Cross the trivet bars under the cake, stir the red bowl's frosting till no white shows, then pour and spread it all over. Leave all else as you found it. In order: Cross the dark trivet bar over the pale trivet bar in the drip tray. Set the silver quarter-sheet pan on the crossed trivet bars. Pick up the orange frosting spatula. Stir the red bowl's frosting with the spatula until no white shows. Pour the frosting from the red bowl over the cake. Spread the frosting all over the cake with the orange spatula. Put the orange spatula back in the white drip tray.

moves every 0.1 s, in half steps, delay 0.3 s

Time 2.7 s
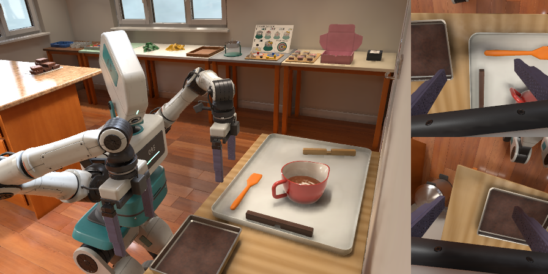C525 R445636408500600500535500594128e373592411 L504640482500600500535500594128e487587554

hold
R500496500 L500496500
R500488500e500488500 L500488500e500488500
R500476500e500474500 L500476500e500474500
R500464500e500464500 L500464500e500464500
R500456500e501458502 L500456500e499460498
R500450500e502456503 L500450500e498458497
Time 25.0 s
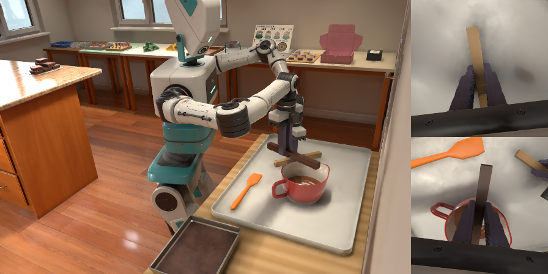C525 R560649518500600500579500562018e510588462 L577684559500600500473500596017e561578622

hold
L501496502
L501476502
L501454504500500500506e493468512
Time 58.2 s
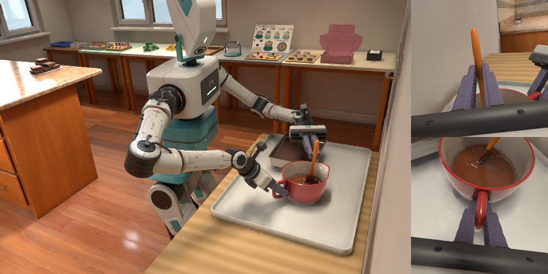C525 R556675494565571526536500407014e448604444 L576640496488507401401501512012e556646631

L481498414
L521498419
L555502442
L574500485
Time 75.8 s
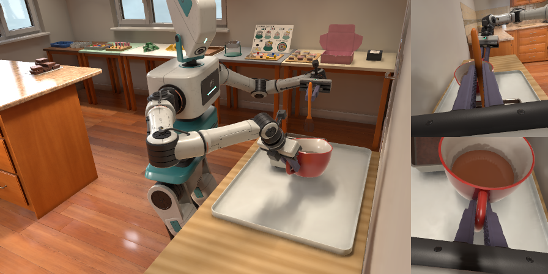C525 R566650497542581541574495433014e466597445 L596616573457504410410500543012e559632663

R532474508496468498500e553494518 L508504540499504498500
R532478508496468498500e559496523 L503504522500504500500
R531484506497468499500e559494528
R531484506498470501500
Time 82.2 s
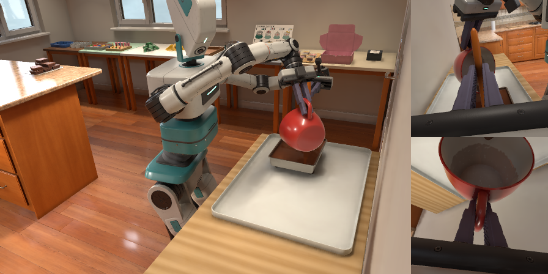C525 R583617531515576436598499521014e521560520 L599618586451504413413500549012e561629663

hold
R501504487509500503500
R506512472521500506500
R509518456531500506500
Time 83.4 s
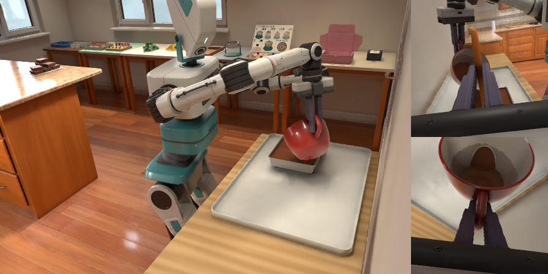C525 R584627512509598483599493511014e514567484 L600618586451504413413500549012e561629663

R468520485528534488500e445520431
R467524486530534487500e438524433
R468526485529534486500e433528436 L498500497502500499500
R467528483527534487500e432532442 L494508477508500494500
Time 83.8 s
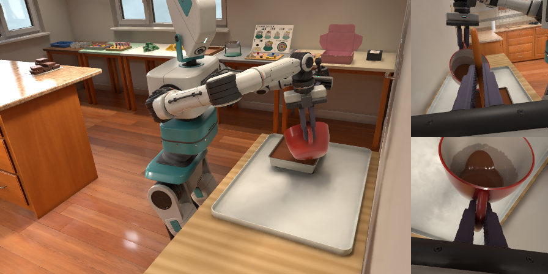C525 R577633508520598502596481478014e502570468 L600618586451504413413500549012e561629663

R469530482527534487500e427536445 L492518452518500491500
R468536481529534486500e423540450 L490526423524500486500
R466538482529534486500e421542457 L486534403529498483500
R466540482529534486500e418542463 L485538397533498481500
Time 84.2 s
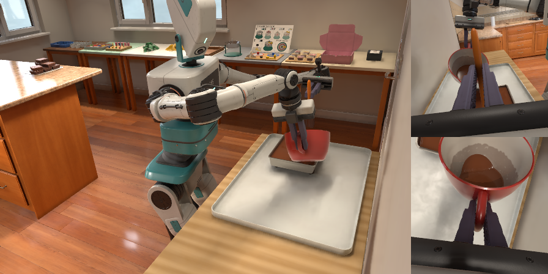C525 R570641504533593514583478449014e487577455 L598621578451514414413500549012e562628662

R468544481529534486500e414546468 L486538403531500482500
R470550479529532486500e414546476 L490536416528500484500
R473552482528530484500e420542484 L491536432524498486500
R474552486524528486500 L492532452518498491500
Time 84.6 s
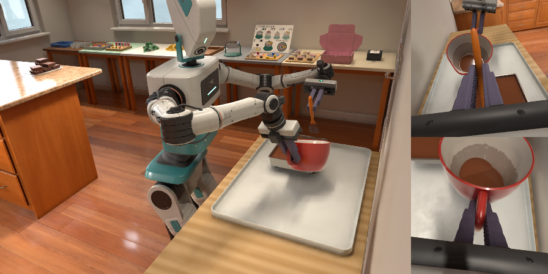C525 R564650500546586521566482427014e469587446 L595628559454537419413500549012e566625652

R477550487521524488500 L496524469512498492500
R482550491519520489500 L499514484
R486548493517518489500 L499504496502500499500
R489540495512512492500
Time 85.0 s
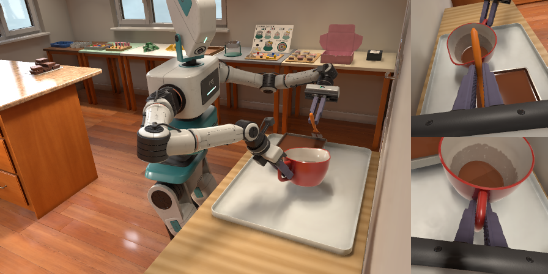C525 R558662496559577523547491412014e454595444 L594635547459552426413500549012e568622645

R493532497508506494500
R497524499505504497500
R498518501502502496500
hold
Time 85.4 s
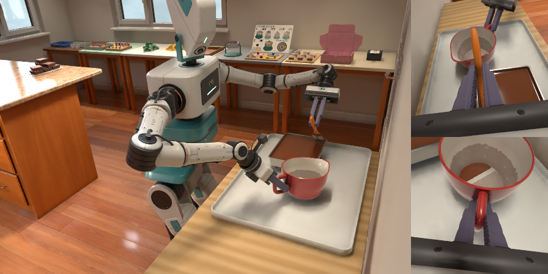C525 R556672494565573524537497407014e449600444 L594636546459553426413500549012e568622645

hold
hold
R500506500499500498526
hold
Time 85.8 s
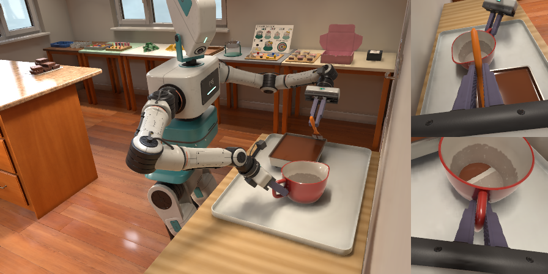C525 R556675494565572524536498407014e450601444 L594636546459553426413500549012e568622645

R500506500500500500500
hold
hold
hold
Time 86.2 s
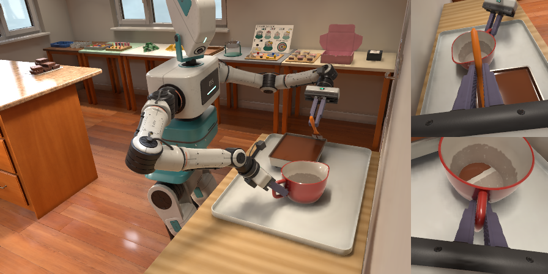C525 R556675494566571524536498407022e449601444 L594636546459553426413500549012e568622645

R492492496 L497512495
R480476492 L493534490498500501500
R464460486500500500520 L483536471495500503500
R450444478 L468512442493500504500
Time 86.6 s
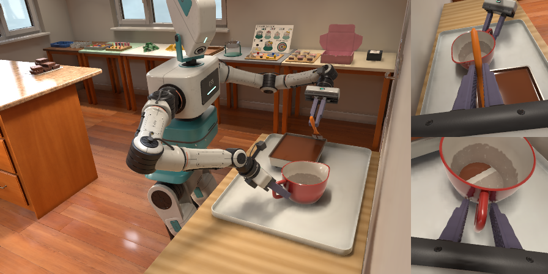C525 R555675494566571524536498407040e449601444 L594637546459553426413500549012e568623645

R449434467507500500500 L457492425491500504500
R457428454516500502500 L459486424491500504500
R467426443521500503500 L461482427486500507500
R477424433526500502500 L460474426477500513500
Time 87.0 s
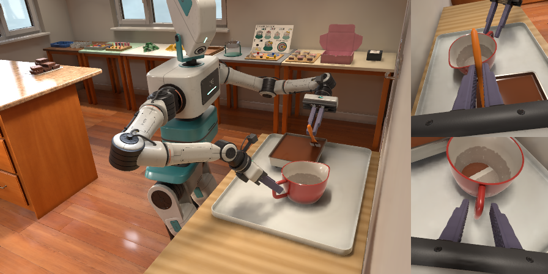C525 R546663489566571525536499407057e432598447 L587640535457548424413500549012e567627640

R485424431528500503500e474508512 L460468428471498517500
R490428435527498501500e493508504 L466468438472498516500
R493436442524498501500e503504501 L467476462479500512500
R492446452523500502500 L459486496489500505500
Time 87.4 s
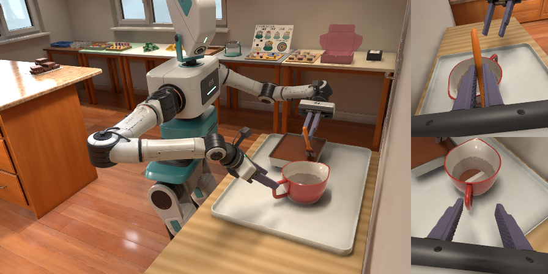C525 R539645473565565539535520409060e421599451 L577634517453529416413500549012e564633632

R493458461518500502500 L458500528500500500500
R494468473513500501500 L481514551513500494500
R497478481508500502500 L505526562523502487500
R498490489 L524532565528502484500
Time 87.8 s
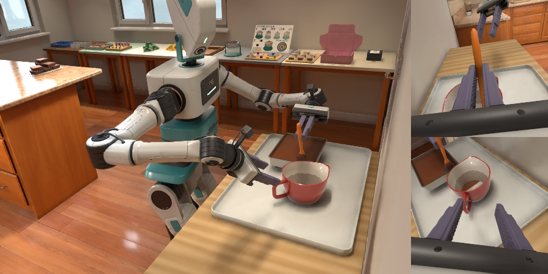C525 R538635464564559549536533413060e422599450 L570632517453522415412500548012e561639634

L535530568526500485500
L539524570519500489500
L539516570513502494500
L538512568511502495500
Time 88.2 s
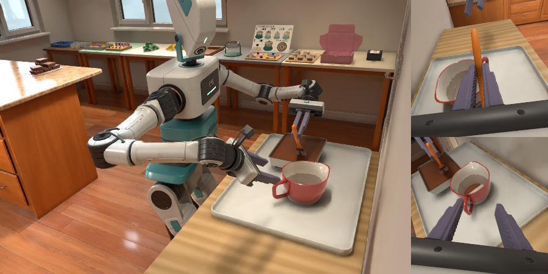C525 R537631461564558551536537414060e423599450 L574638531456542420412500548012e564633644

L536510565508500494500
L529508555507500496500
L513508544506500498500
L480502535
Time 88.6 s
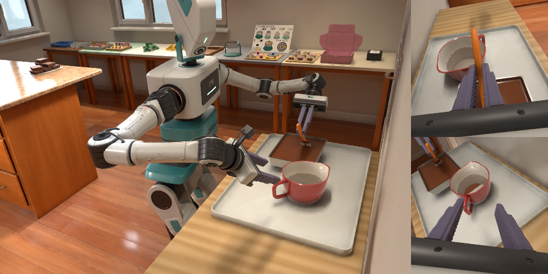C525 R537632461564558551536536414060e423599450 L583641546458551425413500549012e564629652

L455498518500500500500
L447494489497500502500
L450492461493502504500
L456490441492502506500
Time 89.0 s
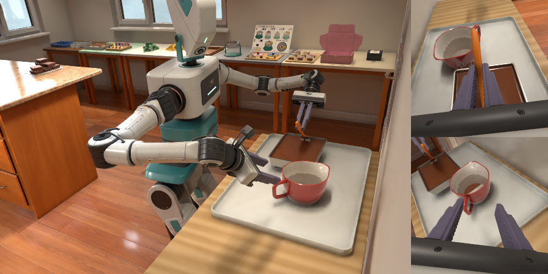C525 R537631461564558551536536414060e423599450 L578642553459553425412500548012e562629659

L462488432490500507500
L462484429489500505500
L461480430486500507500
L462474432477498513500
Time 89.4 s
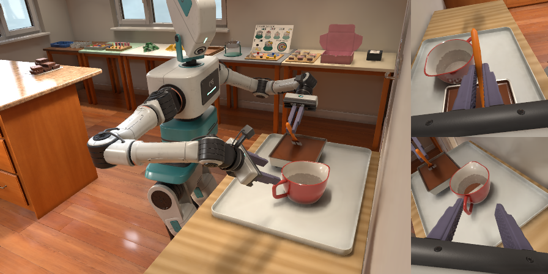C525 R537632461564558551536536414060e423599450 L570640542457547423413499549012e562633654

L466470438471498514500
L473472448473500513500
L471478467481500511500
L460488498
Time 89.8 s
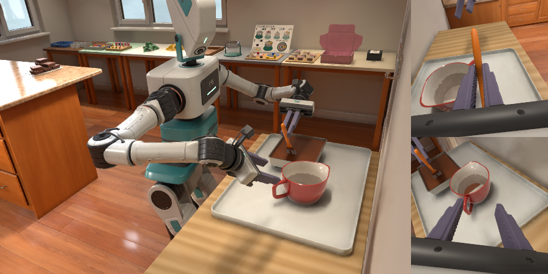C525 R537632461564558551536536414060e423599450 L561635527454531417413500549012e560640646

L459500529502500499500
L481516551513500494500
L505526562522500490500
L524532565529502486500
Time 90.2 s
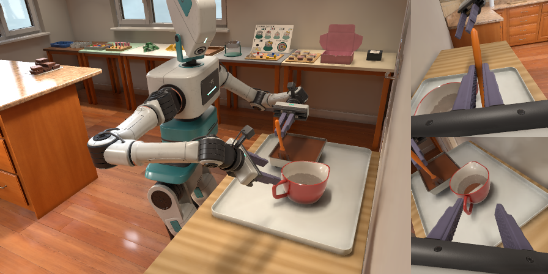C525 R537632461564558551536536414060e423599450 L553632527453524415412500548012e557644648

L535532568528502484500
L539522570519502489500
L538514571513500494500
L538512568510500493500
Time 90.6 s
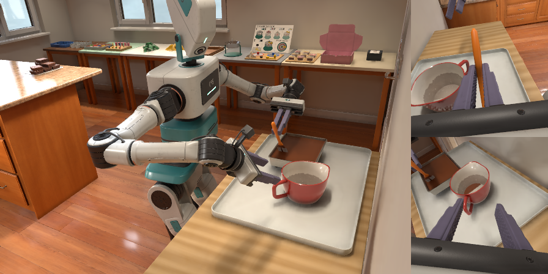C525 R537632461564558551536536414060e423599450 L558638540456542421413500549012e559636658

L535512563508500494500
L531510554508500497500
L521508539506500498500
L509504518
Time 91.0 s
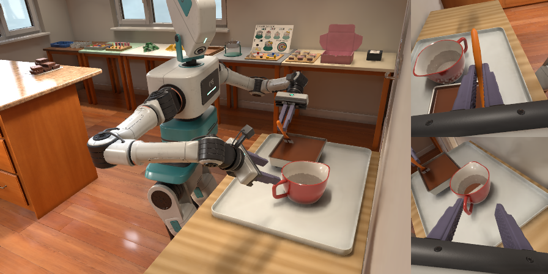C525 R537632461564558551536536414060e423599450 L566641555458551424413500548012e557632667

hold
L500500500
hold
hold
